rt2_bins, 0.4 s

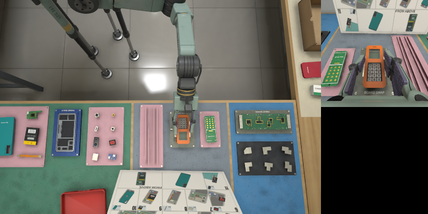R 857 23 54, 66 -46 -59, -57 -82 0, 49. Base. Camera 820 -65 775, -11 9 -99, 58 82 0

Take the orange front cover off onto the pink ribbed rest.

0 124 121 144 128 128 128 166 128 128 128
